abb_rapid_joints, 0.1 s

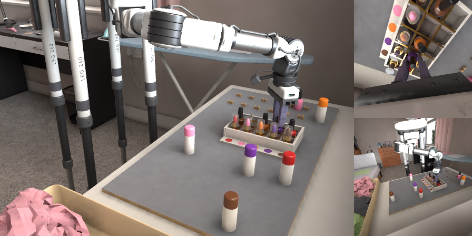R joints 25 97 -102 99 96 -76 15, 717 210 88, 0 1 -100, -85 53 1, 24. Torso joints 628. Base. Camera 1224 -638 540, -69 59 -43, 65 76 0
MoveAbsJ [24.9,97.4,-101.8,99.1,95.8,-76.4,14.6], vmax, fine, tool0;
g_MoveTo 23.5;
Set_torso [628.3];
Set_base [0.0,0.0,0.0];

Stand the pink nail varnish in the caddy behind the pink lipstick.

MoveAbsJ [25.0,97.8,-101.3,99.2,96.2,-76.8,14.5], vmax, fine, tool0;
g_MoveTo 30.5;
